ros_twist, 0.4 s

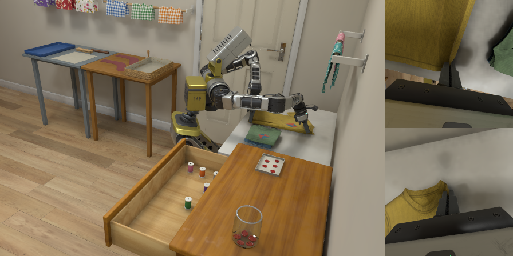R 569 -260 783, 41 -22 -88, -46 -89 0, 3. L 272 -102 779, 0 0 -100, -47 -88 0, 3. Base. Camera -374 -1822 1644, 14 87 -46, 99 -14 5

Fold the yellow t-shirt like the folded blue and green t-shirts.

right_twist: {linear: {x: -0.006, y: -0.008, z: 0.002}, angular: {x: -0.02, y: 0.00, z: -0.02}}
right_gripper: {position: 0.019}
left_twist: {linear: {x: -0.006, y: -0.008, z: 0.002}, angular: {x: 0.00, y: 0.00, z: 0.00}}
left_gripper: {position: 0.019}
cmd_vel: {linear: {x: 0.000, y: 0.000}, angular: {z: 0.000}}
